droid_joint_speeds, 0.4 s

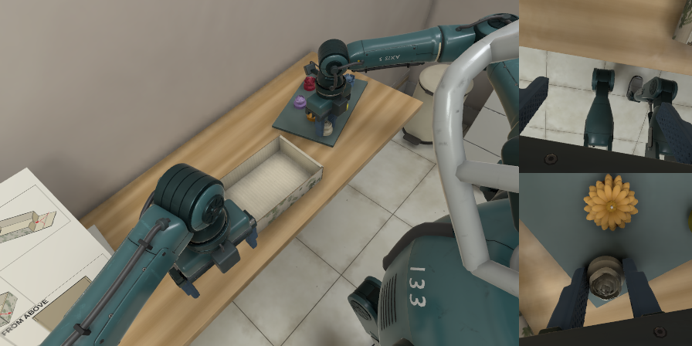R joints 90 54 -97 96 -91 83 -134, 484 -287 847, 0 0 -100, -7 -100 0, 35. L joints 101 48 -84 124 104 -98 74, 352 162 971, 0 1 -100, -6 -100 -1, 110. Torso joints 314. Base. Camera 142 222 1477, 47 -37 -80, -70 -70 -9

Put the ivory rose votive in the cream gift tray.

[0.18, -0.08, 0.12, 0.01, 0.14, 0.25, 0.08, 0.72, 0.00, 0.00, 0.00, 0.00, 0.00, 0.00, 0.00, 0.00, 0.000, 0.000, 0.000, 0.000]
